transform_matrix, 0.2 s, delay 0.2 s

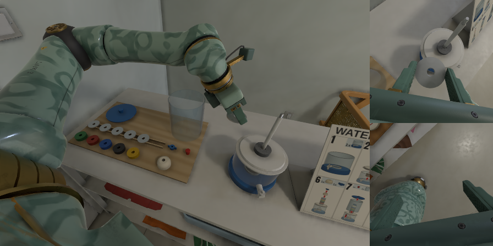R 297 -386 736, 0 0 -100, -13 -99 0, 110. L 508 128 1070, 43 -37 -83, -66 -75 -1, 52. Base. Head 36 42. Camera 151 49 1337, 60 44 -67, 59 -81 0
right matrix: 0.991 -0.135 -0.004 0.297 -0.135 -0.991 -0.004 -0.386 -0.003 0.005 -1.000 0.736; gripper: 0.110
left matrix: 0.619 -0.661 0.425 0.508 -0.548 -0.751 -0.369 0.128 0.563 -0.005 -0.827 1.070; gripper: 0.052
base: 0.000 0.000 0.000
head: 0.632 0.738

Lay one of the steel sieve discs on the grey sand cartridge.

right matrix: 0.991 -0.135 -0.003 0.296 -0.135 -0.991 -0.003 -0.386 -0.003 0.003 -1.000 0.736
left matrix: 0.606 -0.677 0.418 0.524 -0.560 -0.736 -0.381 0.060 0.565 -0.003 -0.825 1.121; gripper: 0.042
head: 0.630 0.739
